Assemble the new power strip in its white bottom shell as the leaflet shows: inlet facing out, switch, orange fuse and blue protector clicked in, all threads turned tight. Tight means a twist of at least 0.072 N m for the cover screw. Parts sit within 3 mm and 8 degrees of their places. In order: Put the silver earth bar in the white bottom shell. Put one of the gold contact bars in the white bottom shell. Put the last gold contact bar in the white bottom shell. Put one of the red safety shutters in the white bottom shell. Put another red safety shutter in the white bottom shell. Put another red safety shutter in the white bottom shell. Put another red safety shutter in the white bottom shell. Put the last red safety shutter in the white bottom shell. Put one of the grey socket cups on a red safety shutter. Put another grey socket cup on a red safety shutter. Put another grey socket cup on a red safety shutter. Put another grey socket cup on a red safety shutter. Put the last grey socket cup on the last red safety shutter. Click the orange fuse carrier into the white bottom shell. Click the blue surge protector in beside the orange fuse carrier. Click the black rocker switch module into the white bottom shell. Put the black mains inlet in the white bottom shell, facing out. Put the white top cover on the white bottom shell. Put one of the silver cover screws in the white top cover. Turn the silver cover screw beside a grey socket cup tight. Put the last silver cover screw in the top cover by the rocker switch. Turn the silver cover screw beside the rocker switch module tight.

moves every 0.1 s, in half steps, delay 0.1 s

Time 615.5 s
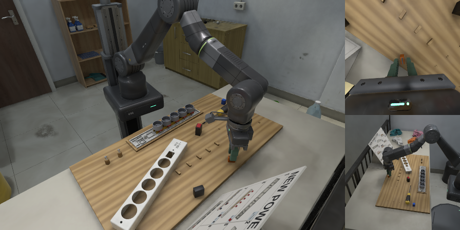C535 R549631369500600500510500600022e506522434

R497510501
R499502502
hold
R497498501500500500478
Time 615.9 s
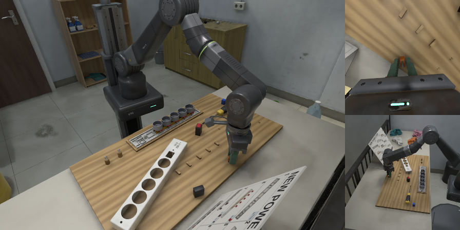C535 R549633369500600500510500600022e506522433

R497498501
hold
hold
hold
hold
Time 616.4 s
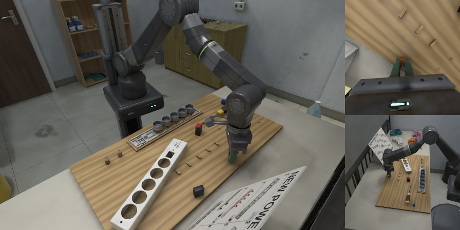C535 R548633369500600500510500600011e506522433

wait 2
R497484501
R495468502500498500500
R482450507500492500500
R460442515500484500500
R431448526500478500500
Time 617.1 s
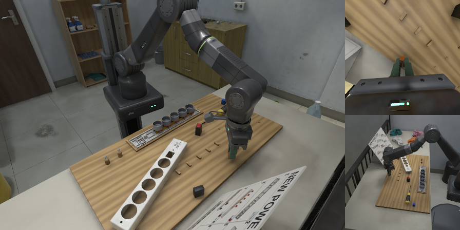C535 R547627369500600500507500600011e504519435

R410468534500476500500
R400486538500476500500
R398496537499476502500
R398498537501474503500
